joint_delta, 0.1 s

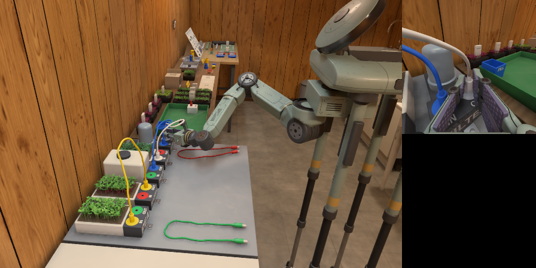R joints 55 106 -115 120 -164 90 120, 828 -156 76, 79 -58 -20, -59 -81 1, 14. Torso joints 619. Base. Camera 560 1157 751, 7 -89 -45, -100 -9 2

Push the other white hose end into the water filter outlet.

R497486491490504487501486 T499 B500500500
